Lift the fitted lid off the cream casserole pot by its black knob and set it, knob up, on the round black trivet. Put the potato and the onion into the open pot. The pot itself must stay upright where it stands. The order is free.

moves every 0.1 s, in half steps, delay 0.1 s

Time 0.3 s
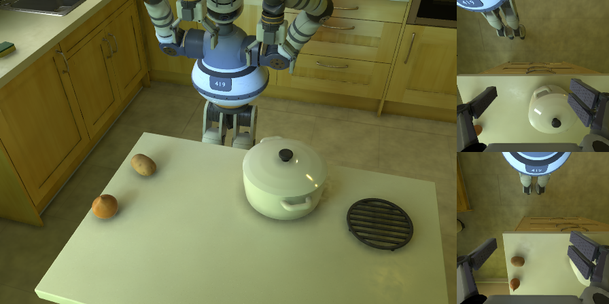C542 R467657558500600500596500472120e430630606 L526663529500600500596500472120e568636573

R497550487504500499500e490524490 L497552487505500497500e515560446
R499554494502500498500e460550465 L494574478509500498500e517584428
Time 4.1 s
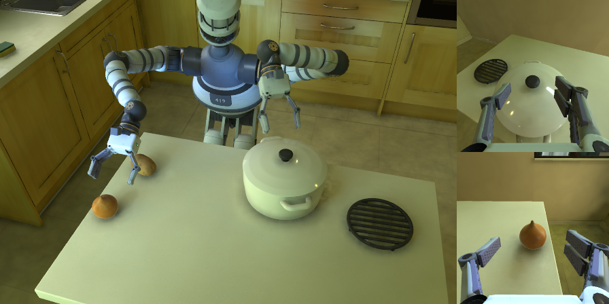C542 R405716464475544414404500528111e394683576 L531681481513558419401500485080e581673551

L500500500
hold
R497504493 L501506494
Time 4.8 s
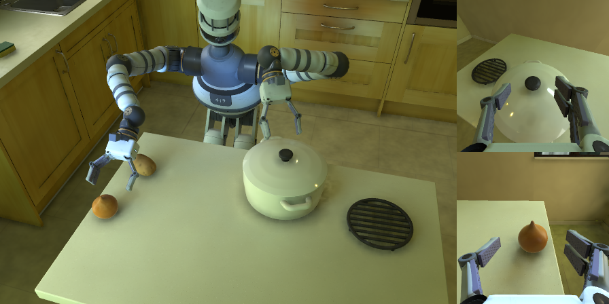C542 R404721458475545414404500528111e398687572 L531687475513558419401500484080e581676550

R486540452 L507542457
R488532461498500502460e530542472 L505534464500500500460
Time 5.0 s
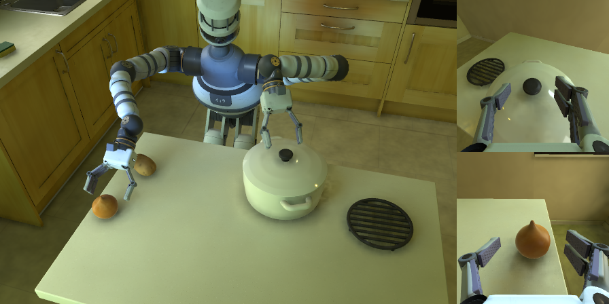C542 R402724454475545414404500528111e400689570 L532690471513558419401500484080e581676549

R491524474498500502460e521536480 L503526476500500500460
R495514485498500500460 L501514486498500500460
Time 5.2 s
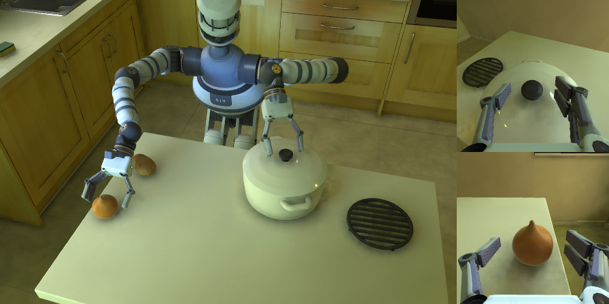C542 R401727451475544414404500528111e403693567 L532694468513558420401500484080e581678548

hold
R500502498500500500460 L500502500500500500460
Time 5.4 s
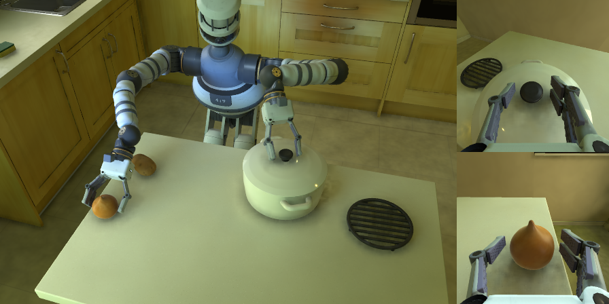C542 R401728449475544414404500528086e405696566 L532694467512557419401500485054e581679547

R500500498500500500460 L502506498502500498490
R500502498500500500490 L498506498502500498460
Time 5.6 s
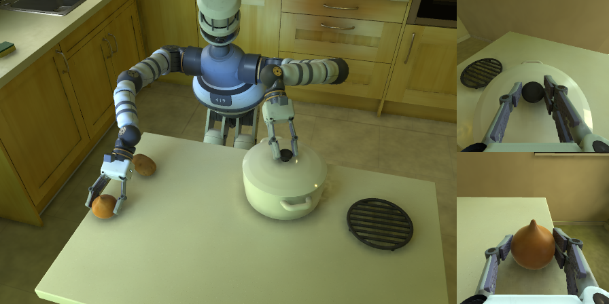C542 R401728449475544414404500528071e405696565 L533694467513557419401499484040e581679547

R500502500500500500490
R500502498500500500490
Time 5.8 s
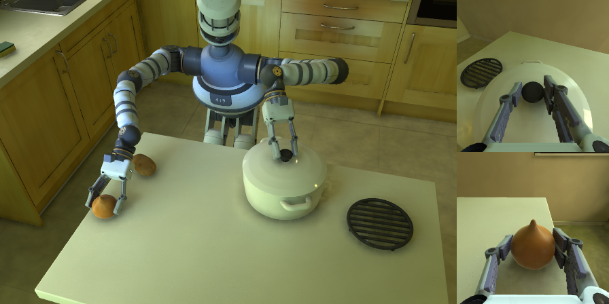C542 R401728449475544414404500528071e405696565 L533694467513557419401499484040e581679547

hold
hold
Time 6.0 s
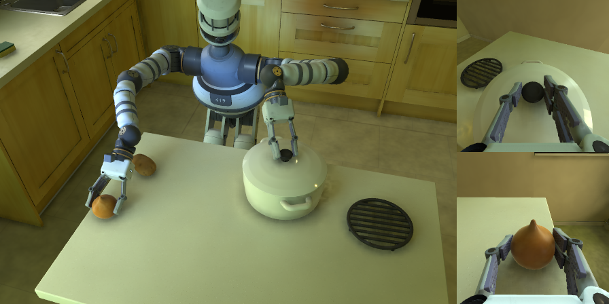C542 R401728449475544414404500528071e405696565 L533694467513557419401499484040e581679547

hold
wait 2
R506484499 L498488498
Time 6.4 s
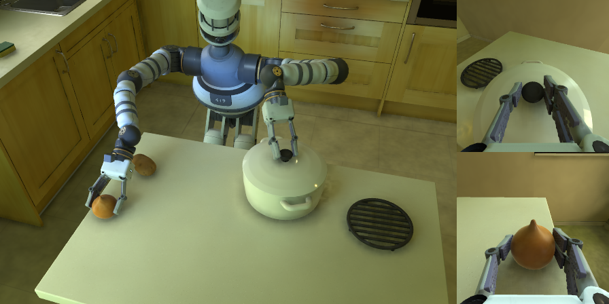C542 R401728449475544414404500528071e405696565 L533694467513557419401499484040e581679547

R518466502 L503468496e492492498
R542450507 L521448488
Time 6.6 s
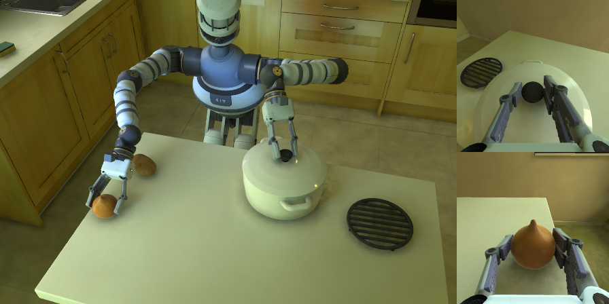C542 R402726449475544414404500528071e406694566 L533693466513559420401500484040e580678547

R569448514500496500500 L544442483496498499500
R596468518500494500500 L576458469496494499500
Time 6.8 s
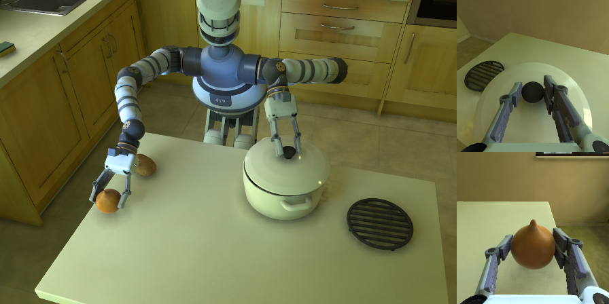C542 R409720451475544413404500527071e407690566 L537687464513559420401500484040e581677548

R614488520500492500500e526478495 L600480453496490499500
R623502520502490500500e530488494 L613494446498490500500
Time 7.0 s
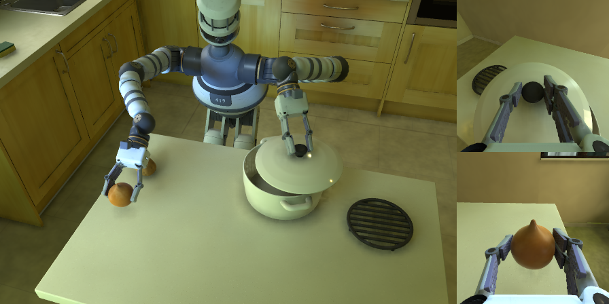C542 R421718452477544413403500525071e410687566 L547685459515558420402500481040e582678549

R626502522500490500500e537492489 L618498445498490500500
R624500522500490500500 L615494448496490499500
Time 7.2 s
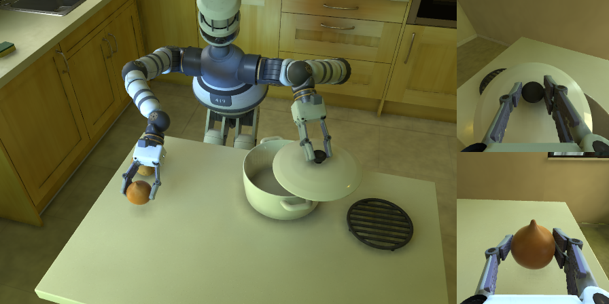C542 R430719454480544412403500522071e411687565 L556686454517559421402500479040e584679549

R620504521500490500500 L615496448496488499500
R607508518500492498500 L615496446498488500500
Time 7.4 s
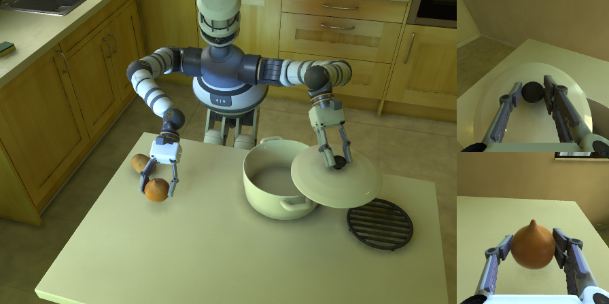C542 R443719456483544412402500519071e416686564 L569686449520559421403500476040e584681549

R587522516500494498500 L611504448498490500500
R557536512e527520489 L596520453496492499500e482518478
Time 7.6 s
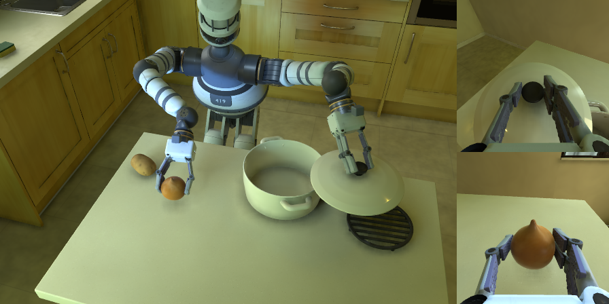C542 R456720458485544411401500516071e424685563 L584687441523559423404500472040e582681546

R531544507 L580540460496492497500
R514538503500498500500 L551564472
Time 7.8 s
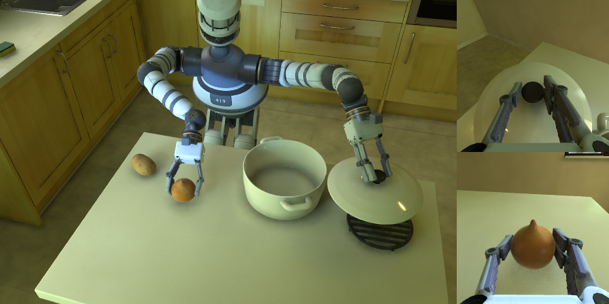C542 R460725459486544411401500516071e426688562 L593692437525558423405500469040e580684544

R505530503500498500521 L526576481498496498500
L508580489
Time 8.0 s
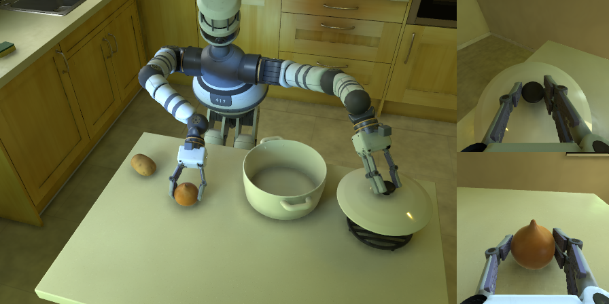C542 R461728459486544411401500515071e426689561 L597700434527558423405501467040e581688543

L499574494
L496562497
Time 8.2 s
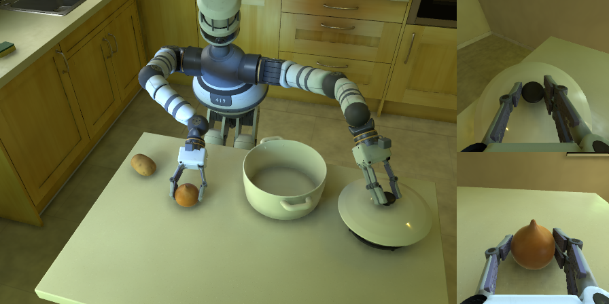C542 R461728459487544411401500515071e426689561 L597707433527558423406501467040e582689543

R498502502 L496542499
L495526503
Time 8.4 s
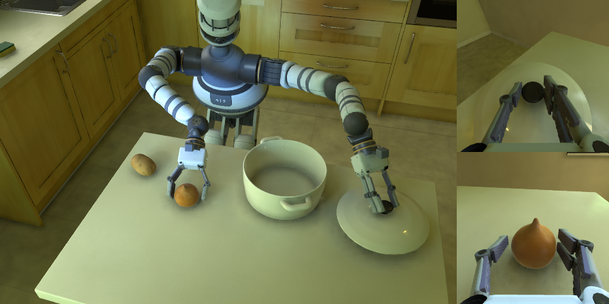C542 R461729459487544411401500515092e426689561 L597714433527558423405500467040e585693544

L497516504
L497510504
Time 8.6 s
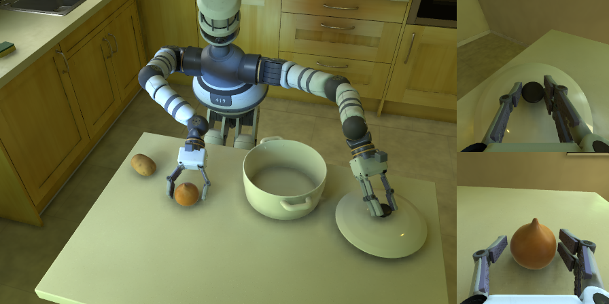C542 R460729459487544411401500515092e426689561 L597716433527557422405500467040e585694544

hold
hold
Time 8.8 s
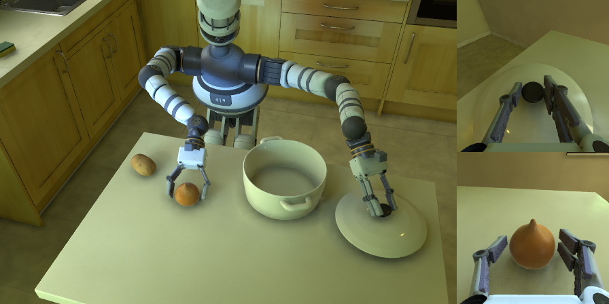C542 R460729459487544411401500515092e426689561 L597716433527557422405500467040e585694544

hold
hold
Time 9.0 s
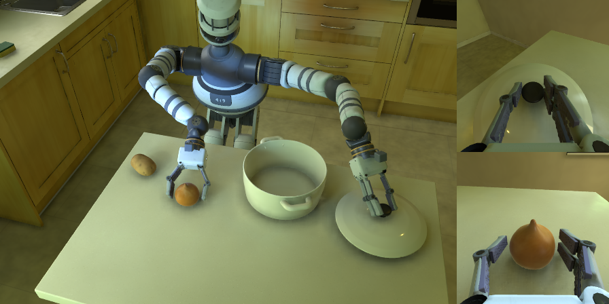C542 R460729459487544411401500515092e426689561 L597716433527557422405500467040e585694544

hold
hold
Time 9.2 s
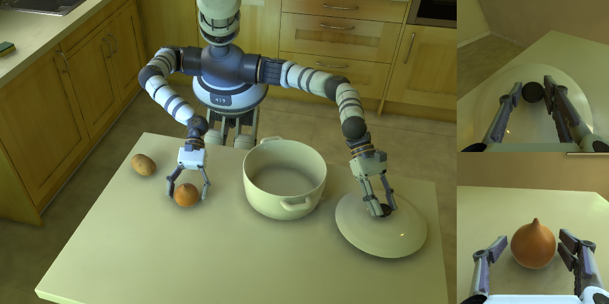C542 R460729459487544411401500515092e426689561 L597716433527557422405500467040e585694544

R500496500
hold
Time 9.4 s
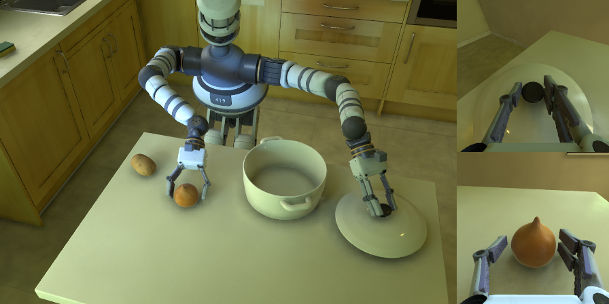C542 R460729459487544411401500515092e426689561 L597716433527557422405500467040e585694544

hold
hold
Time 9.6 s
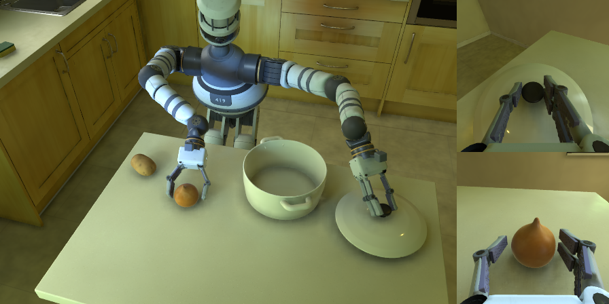C542 R460729459487544411401500515092e426689561 L597716433527557422405500467040e585694544

hold
hold
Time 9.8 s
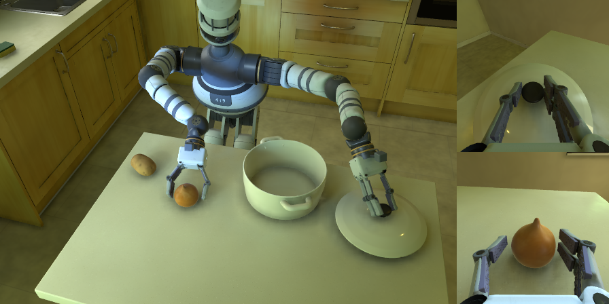C542 R460729459487544411401500515092e426689561 L597716433527557422405500467040e585694544

hold
R502484511 L500506502
R503466525 L500506500502500500514
R501442545e471452521
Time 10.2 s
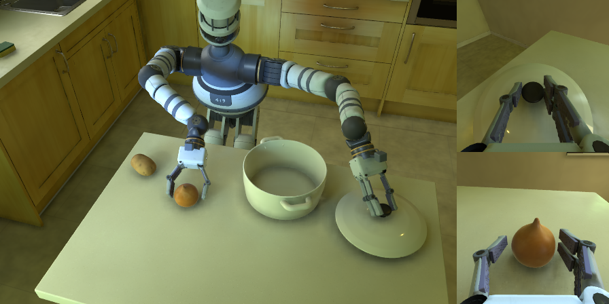C542 R461728460487544411401500515092e426688562 L597716433527557422405500467040e585694544

R495428562502500500528e461442531 L498502500e496506499
R471422570e444434543 L496490507
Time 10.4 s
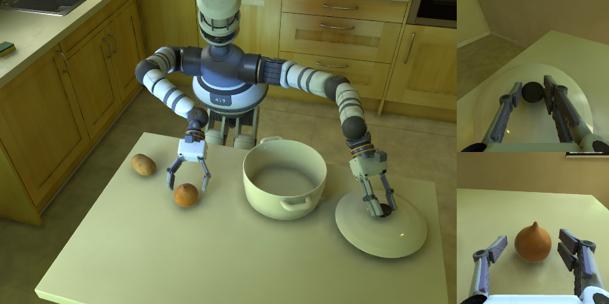C542 R461722465487544411401500515092e423683564 L597716433527557422405500467040e585694544

R441430569504502499500e428442552 L494470519502500500500
R409434563504504499500e416452560 L486436536
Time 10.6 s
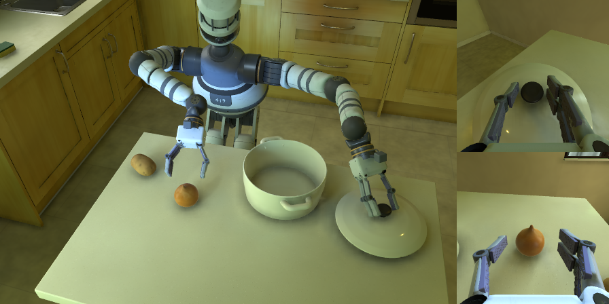C542 R459715472487544411401500515092e417677568 L597716433527558423405500467054e585694544

R392454555506504499500e412472561 L476424548502502500500
R385460550506502499500e410482569 L454420554502506500500
